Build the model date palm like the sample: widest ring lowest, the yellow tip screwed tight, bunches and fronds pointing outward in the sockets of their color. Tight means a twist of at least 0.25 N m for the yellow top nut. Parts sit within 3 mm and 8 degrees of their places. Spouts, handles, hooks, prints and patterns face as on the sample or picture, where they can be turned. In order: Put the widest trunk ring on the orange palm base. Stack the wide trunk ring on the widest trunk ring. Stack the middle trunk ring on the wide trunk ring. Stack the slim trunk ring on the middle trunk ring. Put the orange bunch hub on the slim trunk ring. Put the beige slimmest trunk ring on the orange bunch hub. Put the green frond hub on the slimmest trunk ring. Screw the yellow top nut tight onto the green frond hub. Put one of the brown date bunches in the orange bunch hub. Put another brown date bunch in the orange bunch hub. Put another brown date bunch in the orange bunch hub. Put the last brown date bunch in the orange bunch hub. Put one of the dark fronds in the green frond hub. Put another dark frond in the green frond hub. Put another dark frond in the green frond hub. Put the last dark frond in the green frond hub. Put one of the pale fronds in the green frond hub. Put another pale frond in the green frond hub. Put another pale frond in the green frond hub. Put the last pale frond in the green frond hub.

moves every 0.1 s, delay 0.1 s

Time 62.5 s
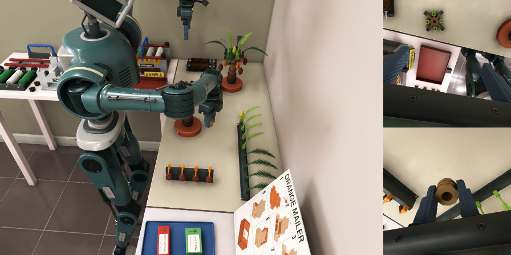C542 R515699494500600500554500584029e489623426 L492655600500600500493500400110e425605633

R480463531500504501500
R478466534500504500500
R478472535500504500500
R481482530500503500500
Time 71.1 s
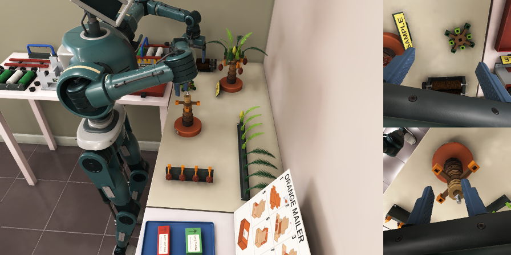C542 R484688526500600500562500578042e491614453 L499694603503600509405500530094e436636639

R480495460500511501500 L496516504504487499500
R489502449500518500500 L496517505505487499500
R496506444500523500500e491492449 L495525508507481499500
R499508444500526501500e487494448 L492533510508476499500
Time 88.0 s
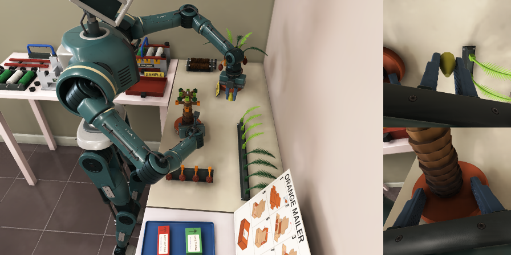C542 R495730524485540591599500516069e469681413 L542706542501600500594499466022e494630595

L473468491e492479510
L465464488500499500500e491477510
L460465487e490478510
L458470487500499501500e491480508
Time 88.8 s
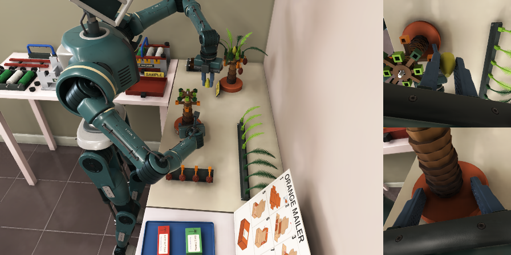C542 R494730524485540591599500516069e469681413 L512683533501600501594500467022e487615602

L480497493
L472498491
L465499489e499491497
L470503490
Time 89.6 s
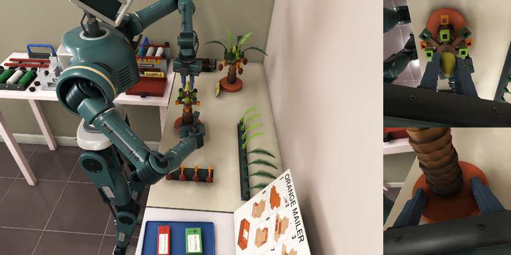C542 R495730524485540591599500516069e469681413 L494683527500600501594500467022e488612599

hold
hold
L501504501
L500507501
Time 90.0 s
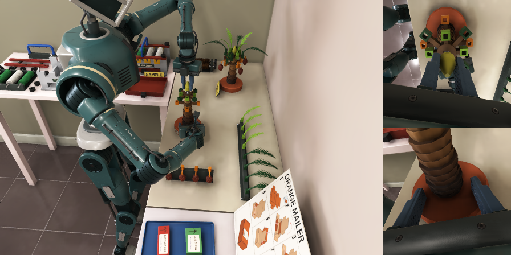C542 R495730524485540591599500516069e469681413 L494683527501600500595500468022e488613600

L500508501
L501507500
L501507500
L501508501
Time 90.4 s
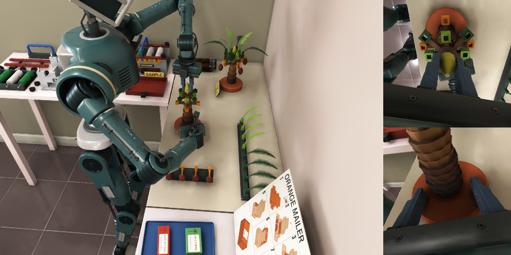C542 R495730524485540591599500516069e469681413 L493686527501600500595499468022e488614599

hold
L501502501
hold
hold
L501502501501523501500
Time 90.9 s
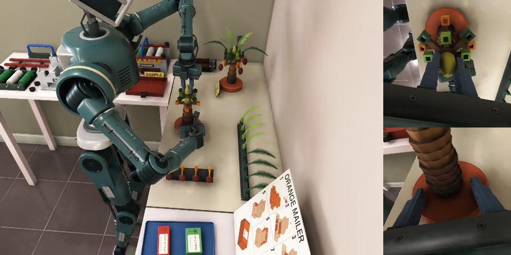C542 R495730524485540591599500516069e469681413 L493687527500600500595499468022e489615599

L501502501501545501500
L501502501501554500500e501504501
L501502501501555500500
L501502501501556500500
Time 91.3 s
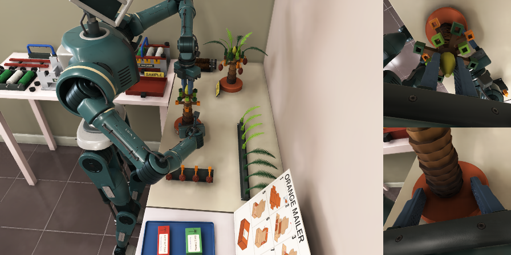C542 R495730524485540591599500516069e469681413 L493687527500600500559499419022e489617600

L501502501501555500500
L501502501501555500500e501503499
L501502500501556500500
L501501500501555499500
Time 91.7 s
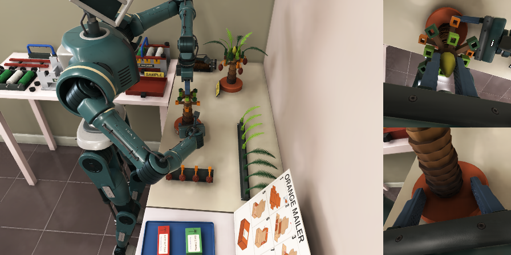C542 R495730524485540591599500516069e469681413 L493687527500600499481499402022e489619601

L501501500501555499500
L501501500501556499500e501502499
L501501500501555499500
L501501500501555499500
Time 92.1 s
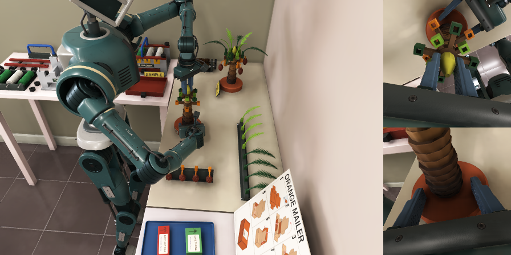C542 R495730524485540591599500516069e469681413 L493687527500600499416499446022e489621601

L501501500501555499500
L501501499501555499500e501501500
L501501499501555499500
L500501499500555499500
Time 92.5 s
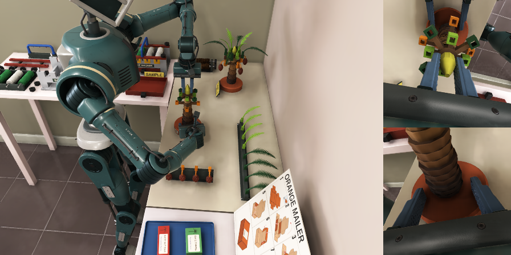C542 R495730524485540591599500516069e469681413 L494687527500600500403500523022e490622601

L500501499500555499500
L500501499500555499500e500501500
L500501499500555500500
L500501500500556500500
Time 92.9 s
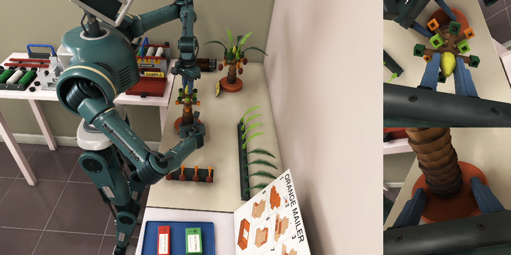C542 R495730524485540591599500516069e469681413 L494687527500600500450500586022e490624601

L500501500500556500500
L500501500500555500500
L500501500500555500500e500501501
L500501500500555499500
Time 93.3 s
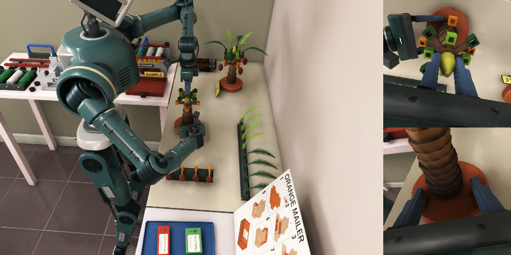C542 R495730524485540591599500516069e469681412 L494687527499600500529501596022e490626601

L500501500500555499500
L500501500501555500500
L500501501501551500500e501501499
L500501501500532499500
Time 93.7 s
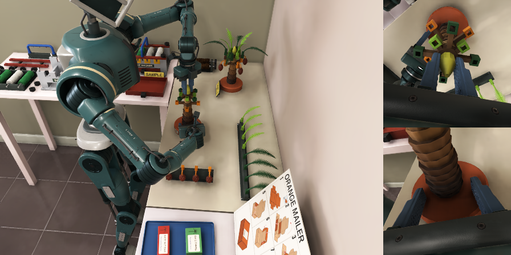C542 R495730524485540591599500516069e469681413 L494687527499600500589501546022e490627601

L500501501500512499500
hold
hold
L501500501500500500500
hold
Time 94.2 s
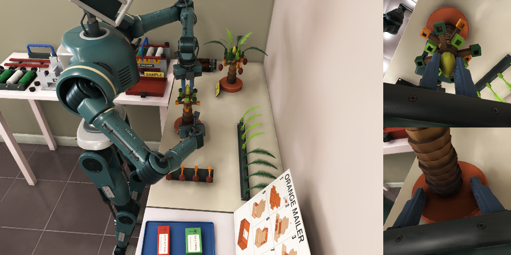C542 R495730524485540591599500516069e469681413 L494687527499600500596501528022e490627602

hold
hold
L501500500500500500500
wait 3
L501500501500500500510
L501500501500500500509
hold
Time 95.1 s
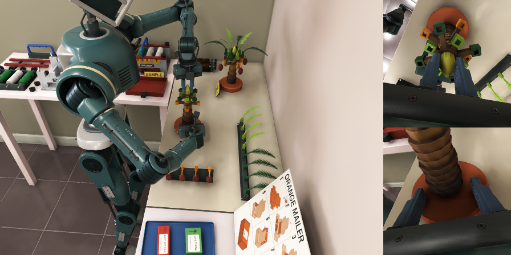C542 R495730524485540591599500516069e469681413 L494687527499600500596501527030e490627602

L501501500
L501501500500494500500
L501501500500475500500
L500501500500456500500
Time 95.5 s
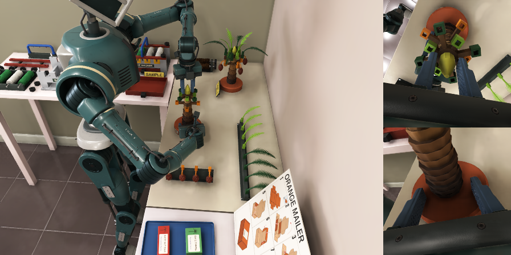C542 R495730524485540591599500516069e469681413 L493687527499600500594501535031e490627602

L500501500500447500500e500496499
L501500500500446500500
L502500500500446500500
L501501501500446500500e499495501
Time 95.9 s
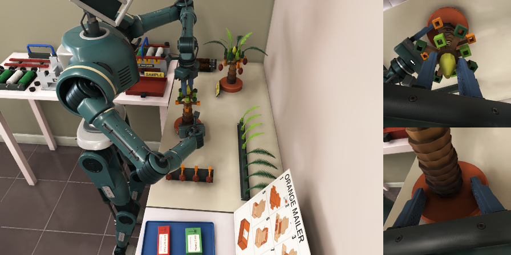C542 R495730524485540591599500516069e469681413 L493687527500600500544500590031e490626601

L501501501499445500500
L501500500499445500500
L501500500500446501500
L501501500500446501500e500494499
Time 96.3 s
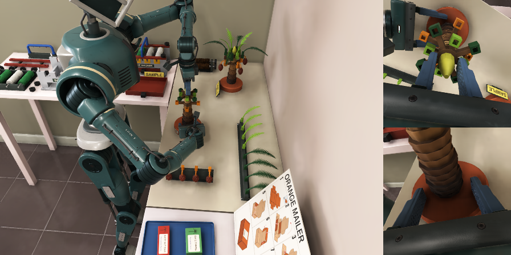C542 R494730524485540591599500516069e469681412 L493687527501600500465501594031e490625601

L501501500500445500500
L501500500500446500500
L501500500499446500500
L502500500499446500500e499495501
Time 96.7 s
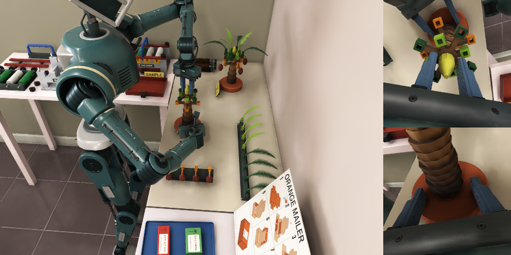C542 R495730524485540591599500516069e469681413 L493687527500600500408500540031e490623601

L501501501499446500500
L501501500500446500500
L501501500500446501500e500495499
L501500500499445501500
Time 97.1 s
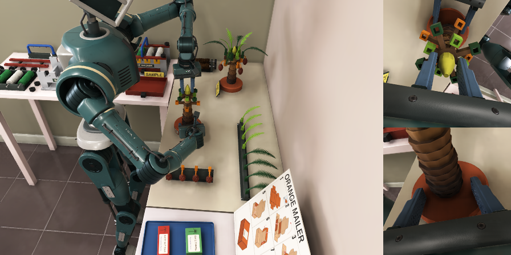C542 R495730524485540591599500516069e469681413 L493688527501600500408501462031e490621600

L501500500499445500500
L501501501500446500500e500496499
L501501501500446500500
L501501500499445500500
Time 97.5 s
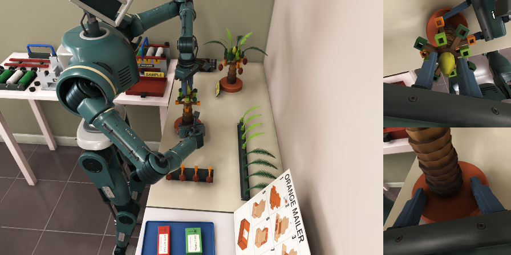C542 R495730524485540591599500516069e469681413 L493687527501600500464501407031e490619600

L501501500499446500500e499495498
L501500500499446501500
L501500500500446501500
L501500500500450500500e500495498
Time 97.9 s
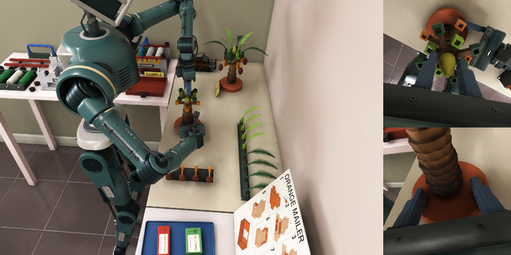C542 R495730524485540591599500516069e469681413 L493687527500600500542500409031e489618600

L501501500500470500500
L501501500500490500500
hold
L501500501500500500489
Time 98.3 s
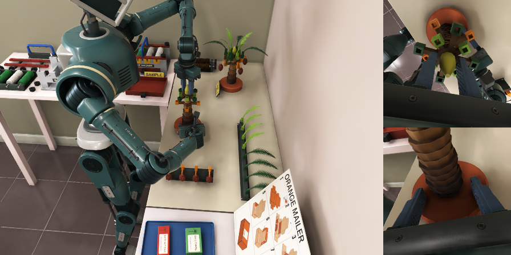C542 R495730524485540591599500516069e469681413 L493688527500600501572500431031e489617599

hold
hold
hold
L501501500500505500500
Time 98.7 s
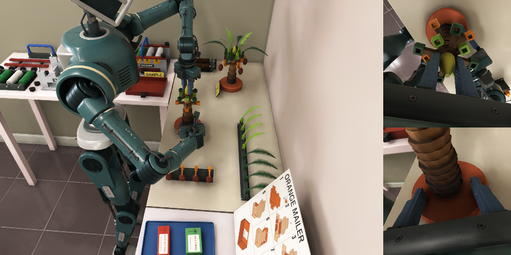C542 R495730524485540591599500516069e469681413 L493687527500600500572500431023e489617600

L501501500500525500496
L501501501500544500500e500504500
L501501501500553500500
L501501500501554500500
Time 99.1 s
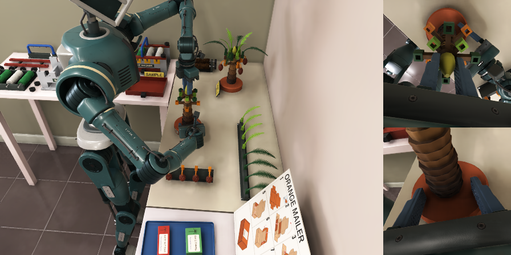C542 R495730524485540591599500516069e469681413 L493688527500600500536500407023e489618600

L501501500501554500500e501503500
L501500500501554500500
L501500500501554500500
L501500500501555500500e501503500
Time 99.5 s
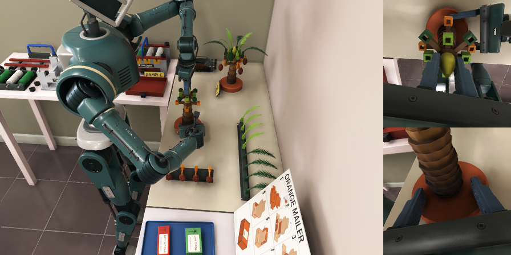C542 R495730524485540591599500516069e469681413 L493688527500600500458500409023e489621601

L501500500501554500500
L501500500501554500500
L501500500501555500500e501502500
L501500500501555499500
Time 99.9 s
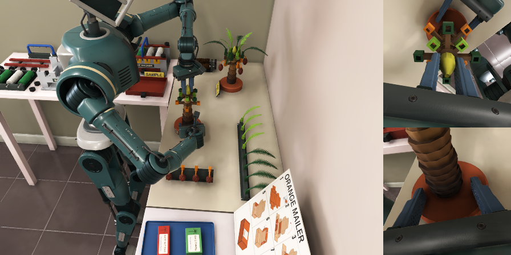C542 R495730524485540591599500516069e469681413 L493688527500600500405500467023e490622601

L501500500501554499500
L501500500501554500500
L501500500500555500500e500502499
L500500500500554500500
